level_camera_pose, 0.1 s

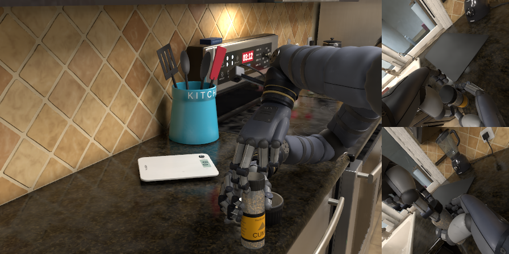R 112 362 677, 14 24 -96, -99 0 -14, 35, tips 16 20 124, 21 70 125, 4 71 125, -12 70 122, -28 87 110. L 111 307 681, 0 100 0, 57 1 82, 59, tips 16 -10 125, 24 -83 126, 6 -86 126, -10 -40 60, -22 -40 54. Camera 1395, 0 30 96, 100 0 0
R528590419514524404401500486035t500500500i500500500m500500500r500500500l500500500 L528577420500600500557501582059t500500500i500500500m500500500r500500500l500500500

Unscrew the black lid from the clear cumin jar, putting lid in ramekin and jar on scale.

R528590419514524404401500486021t501543483i499475491m500485495r501493498 L528577420500600500585500553060t499501500i500499500m500502500r500500502l500500503
